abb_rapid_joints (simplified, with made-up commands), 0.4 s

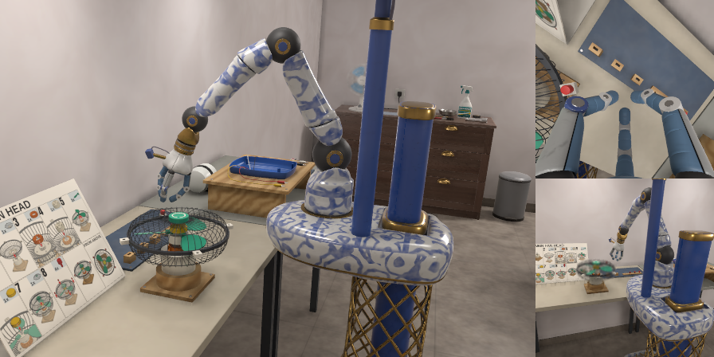R joints -20 22 -5 117 5 22 95, 527 128 173, 33 9 -94, 12 -99 -5, 22, tips 0 -19 146, 16 9 146, -17 10 146. Torso joints 575. Base. Camera -200 1497 682, 28 -92 -28, -95 -30 4
MoveAbsJ [-19.9,21.5,-5.4,117.0,5.2,21.7,94.5], v10, fine, tool0;
g_MoveTo 21.7;
Set_thumb [0.0,-18.9,146.3];
Set_index [16.1,9.3,146.3];
Set_middle [-16.5,9.6,146.4];
Set_torso [574.5];
Set_base [0.0,0.0,0.0];

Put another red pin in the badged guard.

MoveAbsJ [-0.4,30.7,4.2,113.9,-5.5,16.2,61.0], v300, fine, tool0;
g_MoveTo 22.8;
Set_thumb [0.0,-18.7,146.2];
Set_index [17.3,9.9,146.4];
Set_middle [-17.1,9.8,146.1];
